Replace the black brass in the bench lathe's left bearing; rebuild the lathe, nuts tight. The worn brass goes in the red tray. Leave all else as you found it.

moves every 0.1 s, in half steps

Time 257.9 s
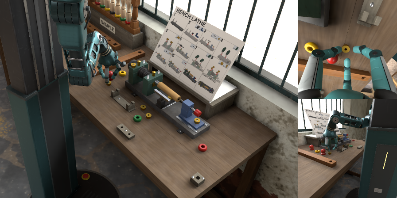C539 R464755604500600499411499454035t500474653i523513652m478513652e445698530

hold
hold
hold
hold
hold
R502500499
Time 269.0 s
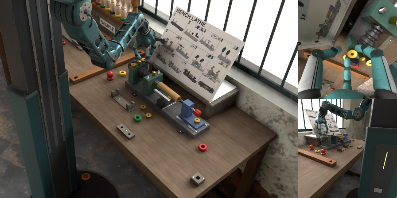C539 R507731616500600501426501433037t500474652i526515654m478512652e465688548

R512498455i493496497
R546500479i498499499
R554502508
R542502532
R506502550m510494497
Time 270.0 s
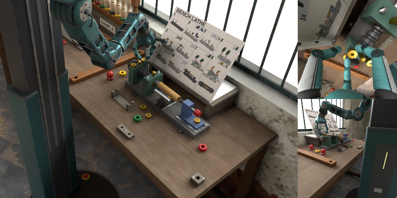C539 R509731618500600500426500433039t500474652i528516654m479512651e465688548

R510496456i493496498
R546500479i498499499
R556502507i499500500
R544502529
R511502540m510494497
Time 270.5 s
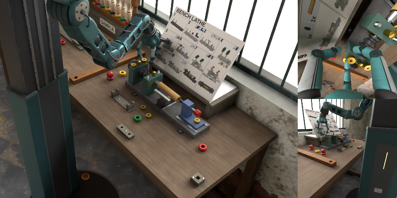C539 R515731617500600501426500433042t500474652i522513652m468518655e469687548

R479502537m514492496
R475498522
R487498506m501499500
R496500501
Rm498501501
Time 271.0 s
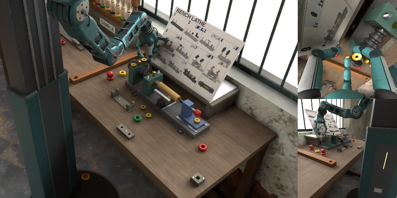C539 R512731620500600501426501433035t500474652i523513652m478512652e468685551

R496500501
R475500499
R457500494
R461500472
R483500453
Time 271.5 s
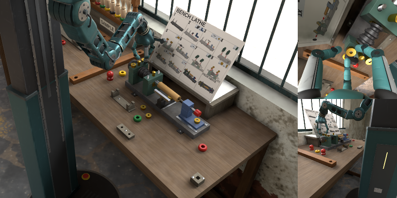C539 R507731616500600501426501433038t500474652i526515653m478513652e465688548

R522500460i493496498
R552502479i498499499
R554502508
R540500530i501500500
R504500551m512493497
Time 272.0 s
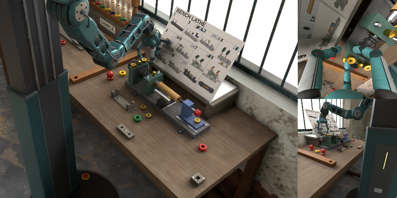C539 R515731617500600500426500433042t500474652i522513652m469518655e469687548

R470500554m515492496
R451500526m507496498
R454498490m501500500
R461502459i498499500m498501501
R471502442i495497499
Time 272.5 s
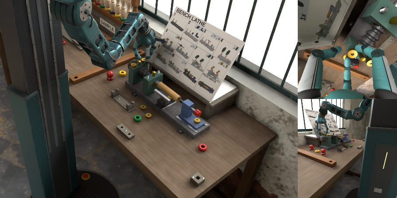C539 R508731616500600501426500433038t500474652i526515653m478512652e465688548

R512498455i493496498
R546500479i497499499
R554502508
R542502532i501500500
R508502550m510494497
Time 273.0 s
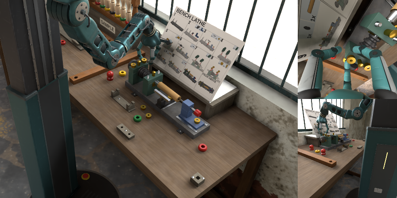C539 R514731616500600501426500433043t500474652i522513652m467519655e469687548

R469502552m513492496
R449498527m506497498
R452498491m501500500
R461502459
R473502441i494497499m498501501
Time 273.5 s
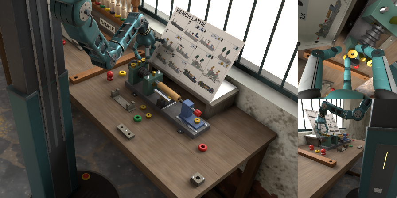C539 R508732616500600501426500433038t500474652i526515653m478512652e465688548

R512496455i492495498
R546498479i497498499
R554502508i499500500
R542504532i501501500
R506502550m510494497
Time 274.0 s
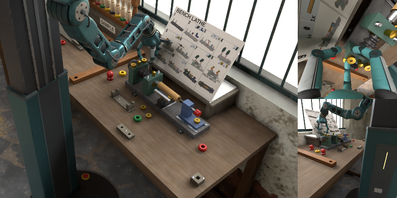C539 R515731617500600500426500433041t500474652i522513652m470518654e469687548

R469502552m513492496
R449498527m506496498
R453498488m501499500
R461502459m499501501
R471502442i495497499
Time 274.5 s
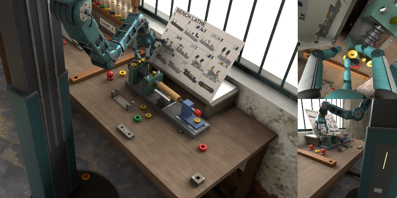C539 R508732617500600501426501433038t500474652i526515653m478513652e465688548

R512496455i493496498
R546498479i497498499
R557502509i499500500
R542504532
R506502550m510494497
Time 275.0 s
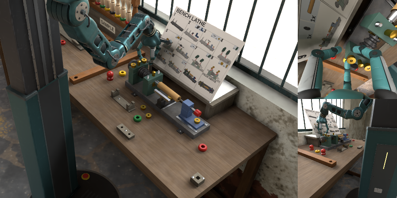C539 R515731617500600500426500433041t500474652i522513652m470517654e469687548

R469502552i501500500m513492496
R449498525m506497498
R451498489m501500500
R461502459
R470502440i496498499m498501501
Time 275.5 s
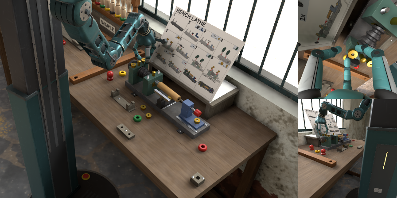C539 R508732617500600501426500433038t500474652i526515653m478513652e465688548

R510496454i493496498
R546498479i497498499
R555502509i499500500
R542504532
R506502550m510494497
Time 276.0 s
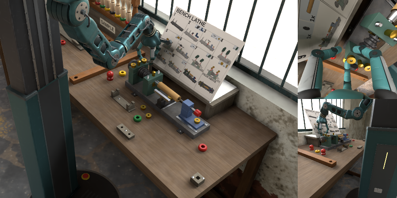C539 R515731617500600500426500433042t500474652i522513653m470518654e469687548

R469502552m513492497
R449498525m506496498
R451498489m501499500
R461502459m499501501
R471502442
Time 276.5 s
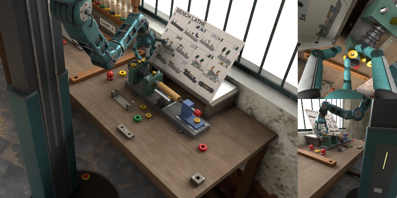C539 R508732616500600501426500433038t500474652i526515654m478513652e465688548

R510498456i493496497
R546498479i498499499
R554502508
R544504529
R512502542m510494497
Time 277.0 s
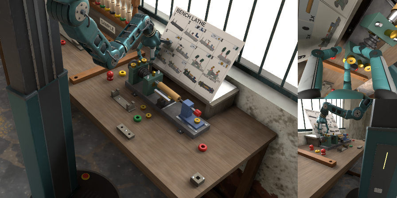C539 R515732617500600500426500433042t500474652i522513652m469518655e468687548

R481500536m513492496
R475498522
R485498506m501499499
Rm498501500
Rm498501501
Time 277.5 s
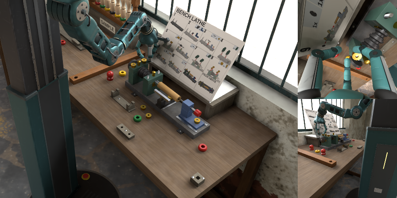C539 R512731620500600501426501433035t500474652i523513652m478513652e468685551

R496502501
R475500501
R457498494
R460500470
R481500454
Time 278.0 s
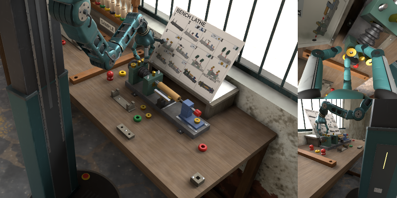C539 R507732618500600500426500433040t500474652i528516654m477513652e465688548

R520500461i492495498
R552500479i498499499
R555502505
R540502530i501500500
R504500551m512493497
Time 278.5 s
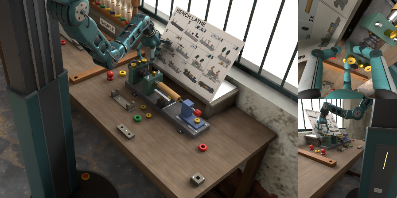C539 R515732617500600500426500433042t500474652i522513652m469518654e469687548

R470500554m514492496
R451500526m506496498
R454498490m501500500
R461502459i498499500m498501501
R471502442
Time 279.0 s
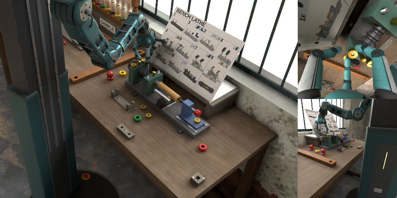C539 R508732617500600501426500433038t500474652i526515653m478513652e465688548

R508498454i493496498
R544498479i497499499
R557502509i499500500
R543504534
R506500552m510494497
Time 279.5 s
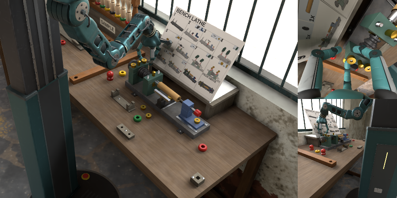C539 R515732617500600500426500433041t500474652i522513653m470517654e469687548

R469500552499502498500m514492496
R449498525m505497498
R451498489m501500500
R459502460
R468502438i500500499m498501501
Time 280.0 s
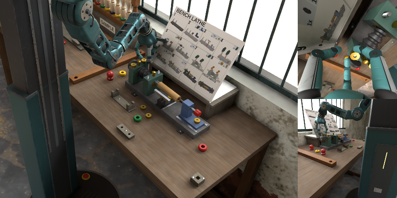C539 R510732617501600500426501433036t500474652i524514653m478513652e465687548

R493498446
R534496472
R550500507
R547506533
R521504544m508495498
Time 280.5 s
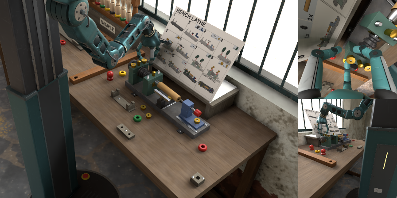C539 R514732615500600500426500433043t500474652i523513652m468519655e468687548

R489500536m512493497
R474498510m508495497
R477496486502498499500m503499499
R481498476500490500500m499501500
R482500480500484500500
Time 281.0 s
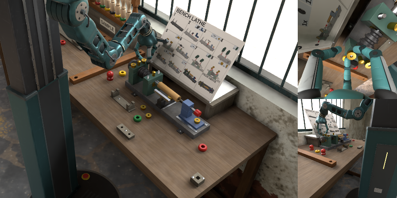C539 R510732616500600500429500430035t500474652i523513652m479512652e467687548

R486504487500480500500m498501501
R490502493500480500500
R495498495500488500500
R497498497
hold
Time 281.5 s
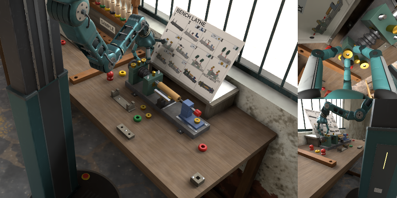C539 R508732615501600501437501422036t500474652i523513652m477513652e465689545

hold
hold
hold
Rt500504500i496498500m504498500
hold
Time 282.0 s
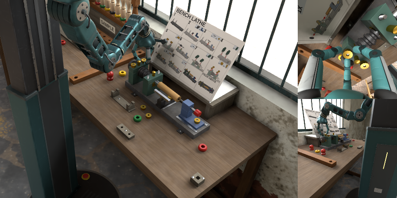C539 R508732615500600500437501423032t500476652i521512652m479512652e465689545

Rt500504500i496498500m504498500
Rt500504500i496497500m504498500
Rt500504500i496497500m504498500
Rt500504500i499500500m504498500
Rt500501500i498499499m501499499
Rt500514493i480488489m519489489
Rt500525485i467481476m531482477
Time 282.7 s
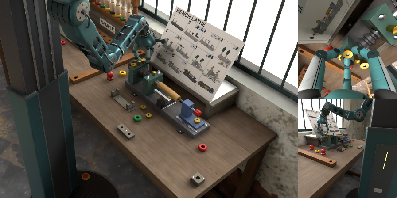C539 R508732615500600500437501423023t500481652i518510653m484509652e465689545

Rt500527484i466480474m532481475
R500498500500502500500t500529481i463479469m535480471
R500498500500508500500t500532479i460477465m538478467
R500498500500518500500t500535475i458475459m540477461
R500498500500526500500t500534476
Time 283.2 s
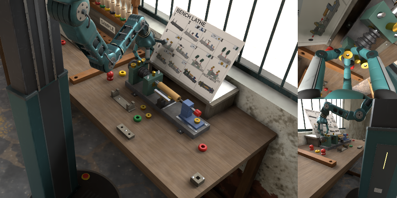C539 R508732615500600500431500427019t500483651i516509652m485509651e465689545

R500498500500532500500t500532478i460477464m539478465
R500498500500534500500t500532478i460477463m539478464
R500498500500536500500t500534476i458476460m540477461
R500498500500534500500
R498498501499528498500
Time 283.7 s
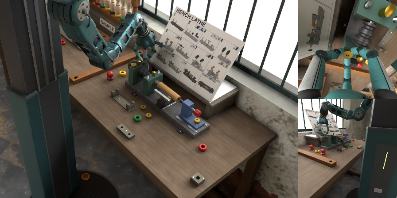C539 R508732615500600500413500451019t500483651i516509652m485509651e464688548

R498498501499522498500
R500496500500514500500
hold
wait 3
R498496501
R498494501
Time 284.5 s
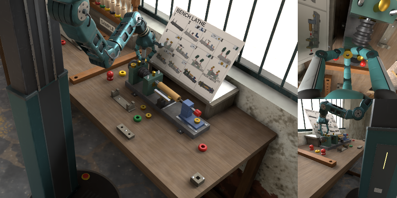C539 R508732615500600500408500460019t500483651i516509652m485509651e464687549

hold
hold
Rt500519490i475486484m524487485
R498492501t500499500i499500500m501500500
Ri501500500m499500500
R498490501t500499500m499501500
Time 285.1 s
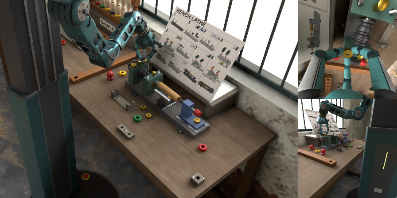C539 R508731615500600500408500460023t500481652i518511653m484509652e464687549

R499478498500502500500t500499499i500500499m499501499
R498468494502502499500t500498499i501500499m498501499
R495466476505502496500t500495500i503502499m495503500
R488474451509502493500t500495501i504502500m495503501
R483492424516504489500
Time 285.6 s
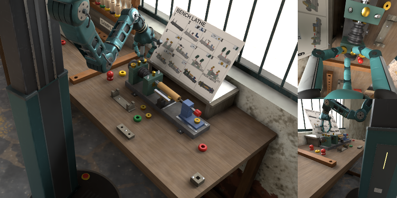C539 R506724609504600506408506462032t500476651i521512652m479512652e462690545

R479508404519506486500t500498501i502501501
R476518394521506486500
R479522396519506486500m499501500
R486532400512508490500t500499500
R496544405507508494500
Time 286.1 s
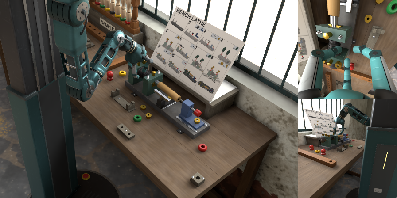C539 R502730581517596521407523470036t500474652i523513653m478513652e447702513

R502552412501508496500
R505556413497510497500
R507556413498510499500
R509556414496510501500
R526554424490510507500
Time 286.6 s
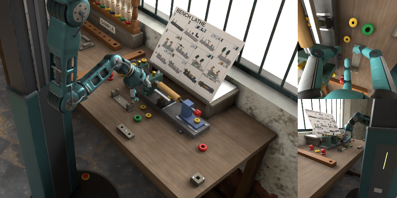C539 R504745558519597517405522478036t500474652i523513653m477513652e434701494

R543550440483510515500
R555542458481508520500
R554532472481506522500
R541522482485504519500
R525512487491502511500
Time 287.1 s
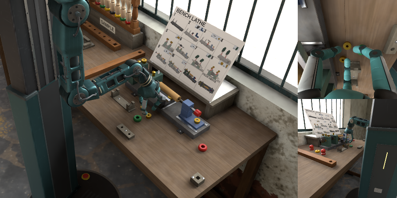C539 R515754548502600502402502482036t500474652i523513653m477513652e442702505

R512506492495502505500
R505502496
R502502499498500501500
R502500499
hold
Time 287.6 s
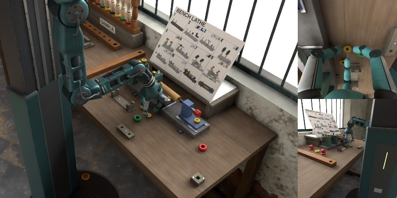C539 R517755547500600500402500482036t500474652i523513653m477513652e445702507

hold
hold
hold
hold
R500502500
R500504500
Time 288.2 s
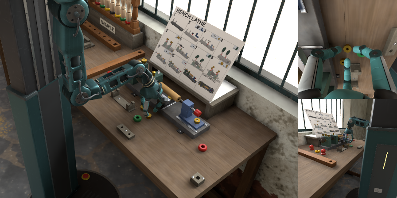C539 R517755547500600500402500482036t500474652i523513653m477513652e445702507

R500502500
hold
hold
R500516500
R498530501500502500500
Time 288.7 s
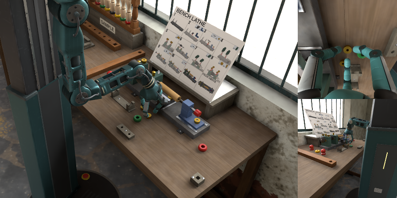C539 R517758547500600500401500483036t500474652i523513653m477513652e445702507

R498534501
R500528500
R500518500
hold
hold
hold
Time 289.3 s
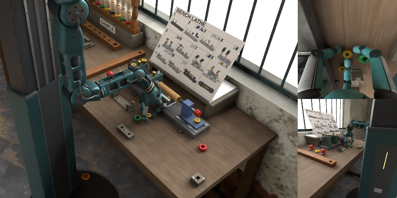C539 R516762547500600500401500483036t500474652i523513653m477513652e445702507

Rt500504500i495497500m504498500
hold
Rt500504500
Rt500504500i495497499m504498500
Rt500504500i495497500m504498500
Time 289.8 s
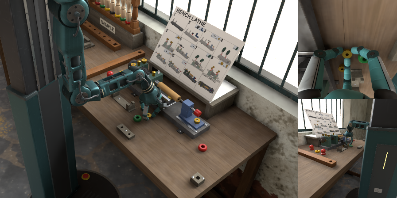C539 R516762547500600500401500483025t500479652i517510652m482511652e445702507

Rt500504500
Rt500501500i499499500m501500500
Rt500510495i487492492m513493493
Rt500519490i475486483m524486484
Rt500526485i469482476m531482477
R500490500t500524486
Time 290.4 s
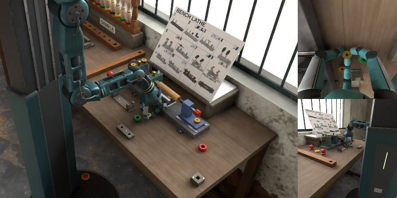C539 R516763547500600500401500483020t500481652i515509652m484509651e445702507

R500472500m529483479
R503452510501498498500t500519490i476486484m523486485
R505436524504494493500t500516492i478488486m521488487
R507424540507490490500t500519490i475486483m524486484
R508420552509488487500t500521488i473484480m527484482
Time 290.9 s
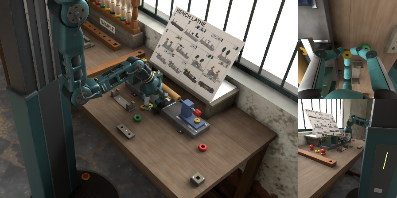C539 R517751551504600502402504481020t500481651i515509652m484509651e445702507

R511422561507486488500t500524486i470483477m529483479
R512426565506484492500
R513428569503484495500
R516430570501484498500
R517436574498482501500
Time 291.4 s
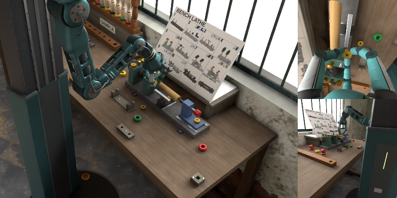C539 R521729570512599509407514466020t500482651i515509652m484509651e455701517

R516442579497480503500
R517464581496480507500
R517496581491482511500
R515516568489484512500t500521489i473484481m527485482
R511518545490490509500t500523487i470483478m529483479
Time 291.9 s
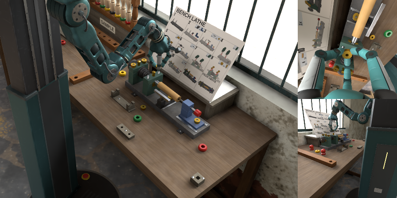C539 R525723590503600503414504450020t500482651i515509652m484509651e469693535

R505512524495494505500i470483477
R501506512
R501502504500500500500t500518491i476486484m523486486
R500500500500500500500t500516492i478488486m521488487
hold
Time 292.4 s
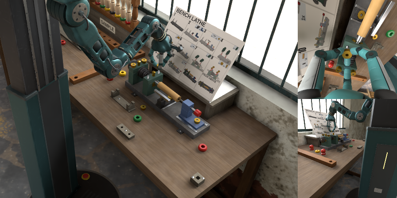C539 R526724594500600500415500447020t500481651i515509652m484509651e471691538

hold
hold
hold
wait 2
R500504500
R500508500
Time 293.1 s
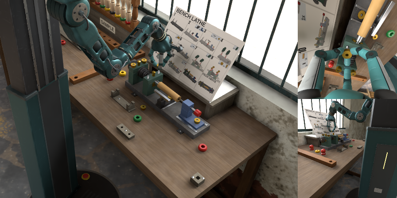C539 R526725594500600500415501447020t500481651i515509652m484509651e471691538

R499510498
R499510498
R499512498
R500512500
R500510500
